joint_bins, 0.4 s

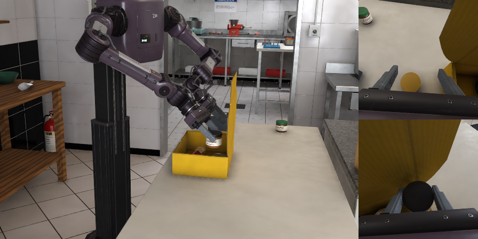R joints 72 55 -109 105 -7 -42 -79, 586 -188 156, 76 10 -65, 13 -99 0, 57. L joints 35 39 -75 113 -53 -92 -31, 438 147 126, 65 31 -70, 43 -90 0, 84. Torso joints 897. Base. Camera 1293 -1480 627, -54 80 -27, 83 56 1

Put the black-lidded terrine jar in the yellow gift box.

124 117 127 130 132 122 123 109 219 178 26 144 159 177 157 195 128 128 128 128
